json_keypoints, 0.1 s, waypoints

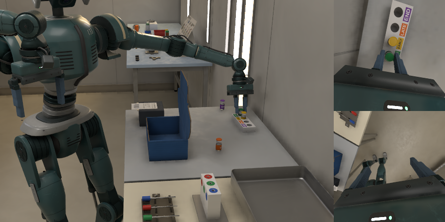R 361 -317 1178, 0 0 -100, 0 -100 0, 110. L 453 626 895, 25 -22 -94, -68 -74 0, 26. Base. Camera 1187 -825 1521, -58 72 -37, 78 63 0
{"right": {"points": [361.4, -316.6, 1298.0, 361.6, -251.6, 1177.9, 361.4, -381.6, 1178.0]}, "left": {"points": [423.1, 653.4, 1008.5, 437.1, 609.5, 895.3, 468.1, 643.3, 895.4]}, "base": [0.0, 0.0, 0.000]}

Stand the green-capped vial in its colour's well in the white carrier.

{"right": {"points": [361.4, -316.5, 1297.5, 361.5, -251.6, 1177.5, 361.4, -381.6, 1177.6]}, "left": {"points": [423.6, 652.8, 1009.3, 434.5, 607.0, 895.8, 470.2, 645.8, 895.8]}, "base": [0.1, 0.0, 0.000]}
